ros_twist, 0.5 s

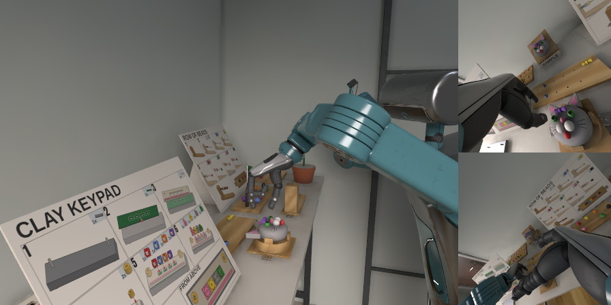R 478 -127 312, 30 95 -11, 86 -32 -39, 96, tips 15 -12 123, 21 106 124, 4 106 125. L 594 94 125, 3 8 -100, -96 -28 -5, 17, tips 16 -24 125, 16 -70 126, 7 -44 74. Camera 451 915 408, 27 -95 -18, -96 -27 0

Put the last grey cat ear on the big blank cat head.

right_twist: {linear: {x: 0.000, y: 0.000, z: 0.000}, angular: {x: 0.00, y: 0.00, z: 0.00}}
right_gripper: {position: 0.096}
right_thumb: {thumb_x: 0.000, thumb_y: 0.000, thumb_z: 0.000}
right_index: {index_x: 0.000, index_y: 0.000, index_z: 0.000}
right_middle: {middle_x: 0.000, middle_y: 0.000, middle_z: 0.000}
left_twist: {linear: {x: -0.021, y: 0.064, z: 0.042}, angular: {x: 0.09, y: 0.02, z: -0.70}}
left_gripper: {position: 0.017}
left_thumb: {thumb_x: 0.000, thumb_y: 0.000, thumb_z: 0.000}
left_index: {index_x: 0.000, index_y: 0.000, index_z: 0.000}
left_middle: {middle_x: 0.000, middle_y: 0.000, middle_z: 0.000}
